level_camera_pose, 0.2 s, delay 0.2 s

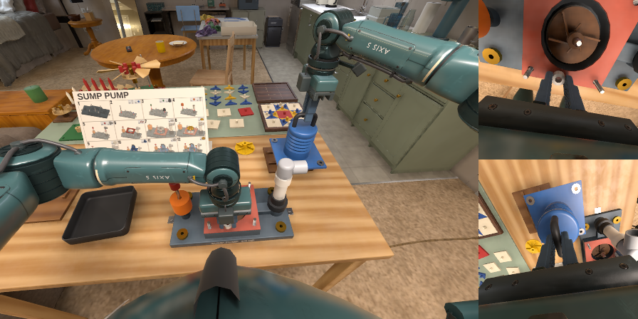R 191 296 480, -2 100 0, 8 0 -100, 12. L -30 471 247, 0 100 0, 100 0 7, 21. Base. Camera 546, 0 70 71, 100 0 0
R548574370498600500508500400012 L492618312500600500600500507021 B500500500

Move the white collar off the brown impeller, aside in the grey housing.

R548572370498600500508500400000 L492620311500600500600500507011
